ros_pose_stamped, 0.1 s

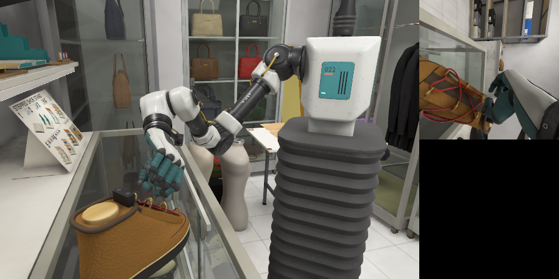R 596 -304 166, 71 -14 -69, 21 98 2, 5, tips 18 32 106, 18 61 108, 6 44 75, -10 40 66, -21 39 59. Base. Camera 998 20 446, -86 -41 -31, -43 90 0
pose: {position: {x: 0.5956, y: -0.3036, z: 0.1656}, orientation: {x: 0.100, y: 0.915, z: -0.032, w: 0.390}}
gripper: {position: 0.0053}
thumb: {thumb_x: 0.0177, thumb_y: 0.0323, thumb_z: 0.1061}
index: {index_x: 0.0182, index_y: 0.0612, index_z: 0.1077}
middle: {middle_x: 0.0063, middle_y: 0.0439, middle_z: 0.0745}
ring: {ring_x: -0.0098, ring_y: 0.0402, ring_z: 0.0662}
little: {little_x: -0.0213, little_y: 0.0389, little_z: 0.0595}
base: {forward: 0.0000, left: 0.0000, turn_left: 0.000}

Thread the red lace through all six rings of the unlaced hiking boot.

pose: {position: {x: 0.5825, y: -0.3012, z: 0.1581}, orientation: {x: 0.120, y: 0.911, z: -0.028, w: 0.394}}
gripper: {position: 0.0055}
index: {index_x: 0.0182, index_y: 0.0610, index_z: 0.1077}
middle: {middle_x: 0.0063, middle_y: 0.0433, middle_z: 0.0741}
ring: {ring_x: -0.0099, ring_y: 0.0402, ring_z: 0.0664}
little: {little_x: -0.0208, little_y: 0.0391, little_z: 0.0592}
base: {forward: 0.0001, left: 0.0003, turn_left: 0.000}
